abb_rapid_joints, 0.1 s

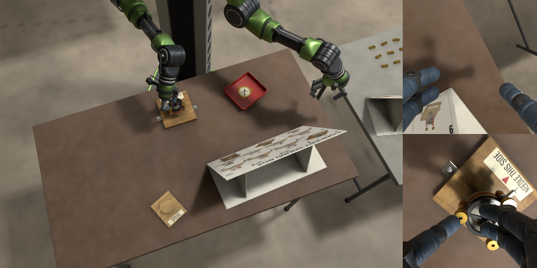R joints -50 8 85 -34 -70 -120, 429 106 117, -1 0 -100, -100 9 1, 20, tips 0 -19 145, 12 18 146, -12 18 147. L joints 68 8 90 -17 -61 -154, 245 692 145, 0 0 -100, -1 100 0, 64, tips 0 41 145, 12 -40 147, -12 -41 147. Torso joints 828. Base. Camera 1036 419 1341, -38 -12 -92, -27 96 -1
T_ROB_R: MoveAbsJ [-50.0,7.9,84.6,-33.7,-70.4,-119.9], vmax, fine, tool0;
T_ROB_R: g_MoveTo 20.1;
T_ROB_R: Set_thumb [0.0,-19.1,145.3];
T_ROB_R: Set_index [11.5,18.2,146.4];
T_ROB_R: Set_middle [-11.5,17.9,147.1];
T_ROB_L: MoveAbsJ [67.6,7.6,89.8,-16.6,-60.8,-153.8], vmax, fine, tool0;
T_ROB_L: g_MoveTo 64.1;
T_ROB_L: Set_thumb [0.0,40.8,145.1];
T_ROB_L: Set_index [11.5,-40.2,146.9];
T_ROB_L: Set_middle [-11.5,-40.6,147.2];
Set_torso [828.1];
Set_base [0.0,0.0,0.0];

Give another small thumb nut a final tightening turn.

T_ROB_R: MoveAbsJ [-48.0,7.1,85.3,-28.6,-63.1,-131.5], vmax, fine, tool0;
T_ROB_R: g_MoveTo 20.3;
T_ROB_R: Set_thumb [0.0,-18.6,145.2];
T_ROB_R: Set_index [11.5,18.0,147.1];
T_ROB_R: Set_middle [-11.5,17.2,147.2];
T_ROB_L: g_MoveTo 64.5;
T_ROB_L: Set_thumb [0.0,41.0,145.1];
T_ROB_L: Set_index [11.5,-39.9,146.9];
T_ROB_L: Set_middle [-11.5,-40.2,147.2];
Set_base [0.1,0.1,0.0];
